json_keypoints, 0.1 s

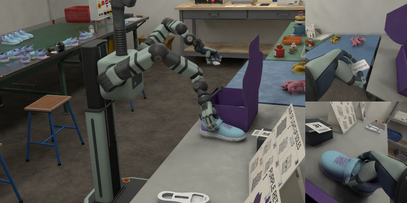R 610 -233 58, 52 4 -85, -4 -100 -7, 61, tips 13 0 105, 18 72 105, 3 74 105, -11 74 102. L 502 261 211, 42 -41 -81, -71 -71 0, 18, tips 13 -16 90, 14 -58 91, 5 -37 56, -8 -35 50. Base. Camera 970 -2015 843, -33 88 -34, 94 33 -6
{"right": {"points": [547.4, -238.5, 160.0, 611.9, -193.0, 61.0, 608.9, -273.4, 55.0], "thumb": [12.5, -0.1, 105.3], "index": [17.5, 72.1, 105.4], "middle": [3.4, 74.2, 105.4], "ring": [-10.8, 74.0, 102.5]}, "left": {"points": [452.0, 310.4, 307.8, 488.7, 247.1, 210.8, 515.8, 274.2, 210.9], "thumb": [12.9, -16.4, 90.5], "index": [14.1, -57.8, 91.5], "middle": [5.2, -36.7, 55.9], "ring": [-8.1, -34.9, 49.5]}, "base": [0.0, 0.0, 0.000]}

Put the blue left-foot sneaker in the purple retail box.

{"right": {"points": [545.2, -238.1, 186.1, 608.6, -198.9, 86.4, 607.3, -264.7, 81.5], "thumb": [13.5, 32.4, 103.3], "index": [17.4, 55.0, 103.6], "middle": [3.5, 64.9, 104.4], "ring": [-10.6, 68.6, 102.4]}, "left": {"points": [451.6, 310.2, 308.1, 488.9, 247.6, 211.0, 514.9, 273.6, 211.2], "thumb": [12.4, -16.7, 89.5], "index": [14.5, -55.6, 90.7], "middle": [5.2, -36.7, 56.0], "ring": [-8.1, -34.9, 49.6]}, "base": [-0.1, -0.1, 0.000]}
